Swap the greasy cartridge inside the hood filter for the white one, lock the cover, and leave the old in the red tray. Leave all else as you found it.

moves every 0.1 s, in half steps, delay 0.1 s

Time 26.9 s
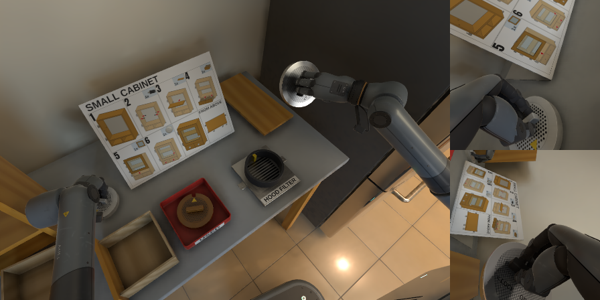C556 R558627394465555576410458489007t518535623i525559625m506558625r487556620e648640298 L403677327486599501494500400010t517468624i524442626m506441624r486442622e450618226

Li500499499m500505500
Rm500482490r500495498 Lt500492498i500506498m500502499r500502499
Lt502480494i499512496m500504498r500503499
L500488500t503469487i499518493m500507496r500504498
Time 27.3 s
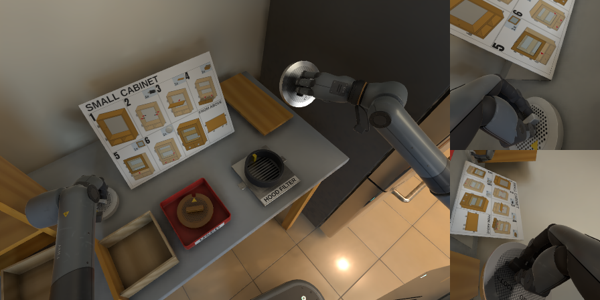C556 R558627394465555576410458489007t518535623i525559625m506558625r487557621e648640298 L403677327486599501494500400008t517468624i524444625m506443625r487443621e450618226

L500466500t504467485i498519492m500509495r500504499
L500438500
L502414499t505469486i498520491m500510495
L509400496502506504500e481458478
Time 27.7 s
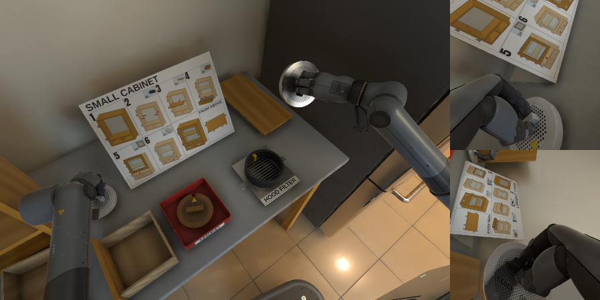C556 R558627395465555576410458489007t518535623i525559625m506558625r487557621e648640298 L403668327486599501494500400006t516465623i524443625m506442625r487444621e448614224

L524402490503518512500r500503499
L546420480506532524500
L567446473509546535500
L580464467509554540500
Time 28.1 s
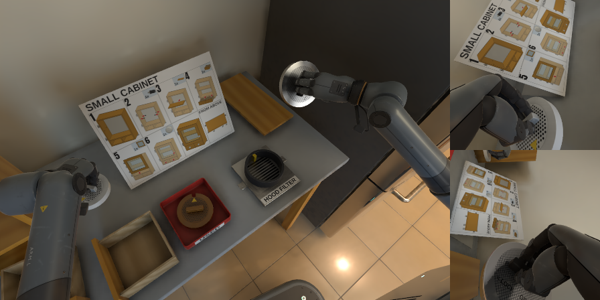C556 R558627395465555576410458489007t518535623i525559625m506558625r487557621e648640298 L410649324474596508477502403006t516465623i524443625m506442625r487445620e446606212

L583468466510558542500
L582470464510560543500
L581470465510560543500
L584472467510562542500
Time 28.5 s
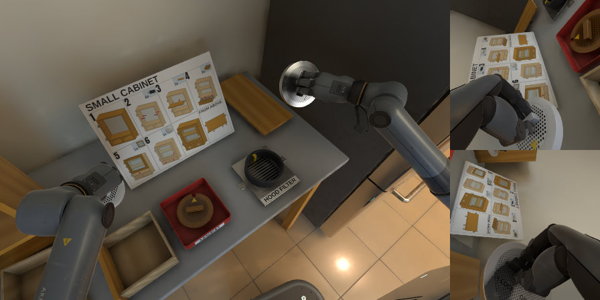C556 R558627395465555576410458489007t518535623i525559625m506558625r487557621e648640298 L430641316451580535434492425006t516465623i524443625m506442625r487445620e448598195

L587476475506562539500
L593480488501564532500
L596488506493562525500
L597498523487558515500
